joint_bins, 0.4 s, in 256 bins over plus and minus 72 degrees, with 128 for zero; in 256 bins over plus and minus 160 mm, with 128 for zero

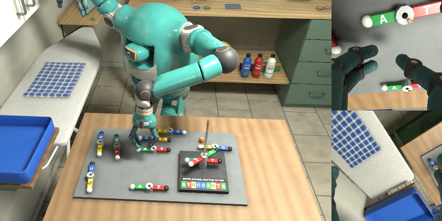R joints -9 147 64 89 -34 108 139, 313 -201 459, 0 0 -100, 0 100 0, 126, tips 0 -75 146, 12 74 147, -12 74 147. L joints 102 77 -94 106 -89 69 160, 498 296 92, 16 5 -99, -34 94 -1, 23, tips 0 21 145, 12 -20 147, -12 -20 147. Torso joints 468. Base. Camera 1139 822 949, -64 -43 -64, -56 83 0

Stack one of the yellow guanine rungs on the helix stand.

128 128 128 128 128 128 128 255 128 128 128 128 128 128 128 128 128 130 94 130 88 133 135 142 46 128 128 128 128 128 128 128 128 128 128 128 128 128
